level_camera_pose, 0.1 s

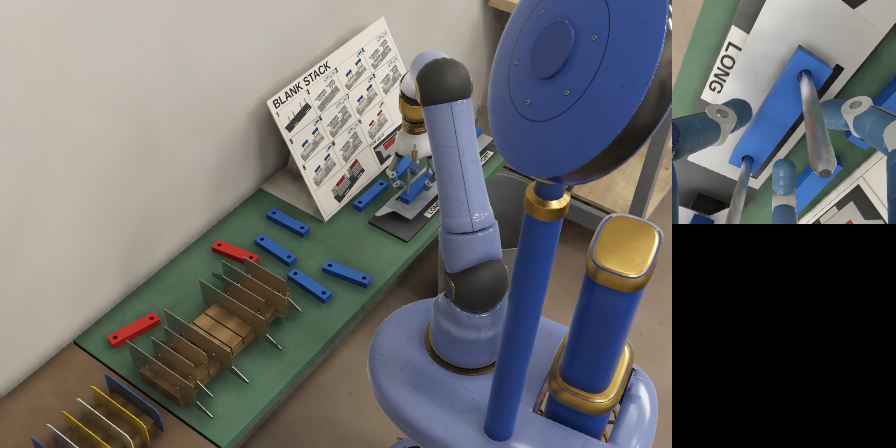R 162 1316 1489, 3 100 0, -81 2 59, 48, tips 0 -32 146, 27 17 146, -27 16 146. Base. Camera 1379, -1 70 72, 100 1 0
R540829622503600500419502559048t500500500i500500500m500500500 B500500500

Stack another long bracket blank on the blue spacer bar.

R540820622503600500419502559047
